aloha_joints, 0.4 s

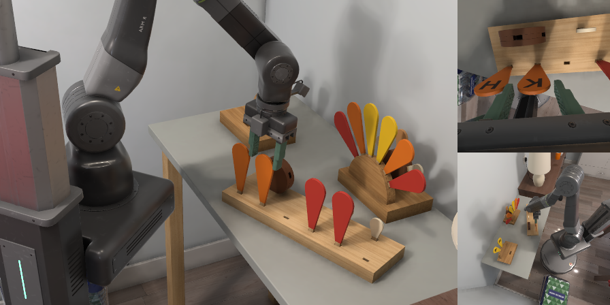R joints 51 29 108 6 45 145, 251 -308 155, 3 8 -100, -34 -93 -9, 58. Torso joints 481. Base. Camera -984 -744 934, 79 34 -51, 40 -92 1
[0.883, 0.506, 1.888, 0.106, 0.793, 2.536, 0.53, 0.481, 0.000, 0.000, 0.000]

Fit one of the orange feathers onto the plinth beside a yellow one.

[0.878, 0.553, 1.901, 0.114, 0.735, 2.531, 0.53, 0.481, 0.000, 0.000, 0.000]
